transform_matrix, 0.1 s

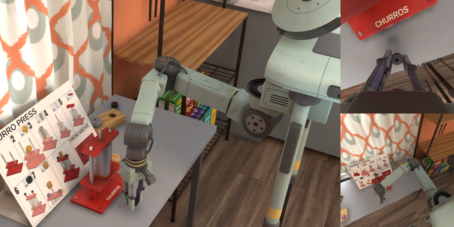R 514 344 45, 0 1 -100, -41 -91 -1, 27. Base. Camera -10 1414 1147, 31 -78 -55, -91 -41 7
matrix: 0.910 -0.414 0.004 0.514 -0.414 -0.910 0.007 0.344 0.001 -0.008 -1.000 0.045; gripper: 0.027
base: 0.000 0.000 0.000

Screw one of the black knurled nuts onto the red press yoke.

matrix: 0.964 -0.267 0.001 0.514 -0.267 -0.964 -0.005 0.345 0.002 0.004 -1.000 0.097; gripper: 0.017
